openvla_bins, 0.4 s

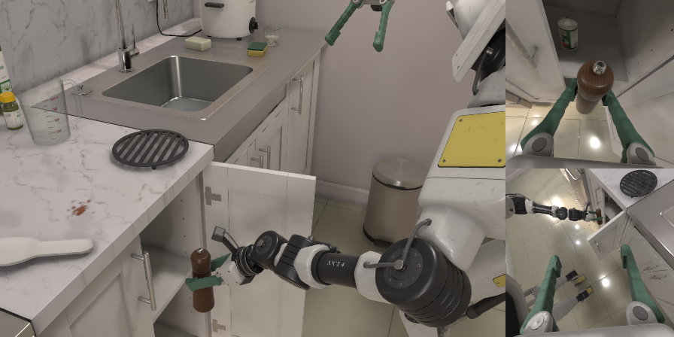R 248 -312 1142, -42 90 -8, -71 -28 64, 124. L -129 261 1121, -71 34 62, 45 -46 77, 44. Camera 1476, 1 -86 -51

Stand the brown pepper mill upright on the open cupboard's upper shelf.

127 136 133 128 130 127 255 126 133 132 128 128 128 71
